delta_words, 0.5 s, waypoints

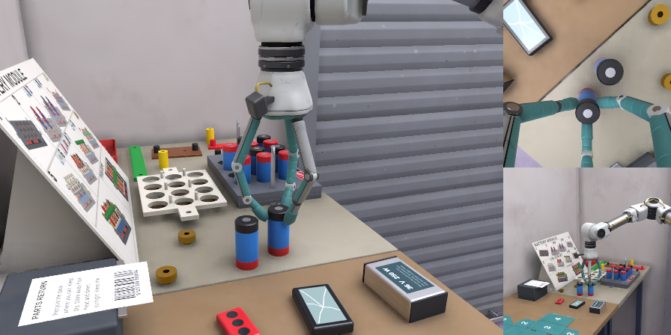R 38 256 564, 0 100 1, -59 0 81, 27, tips 0 -19 199, 18 11 199, -17 10 199. Base. Camera 320, 0 31 95, 100 1 0

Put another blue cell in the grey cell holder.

R up 50 away 10 tipaway 0 close 15t500513496i482488493m518490493 B500500500
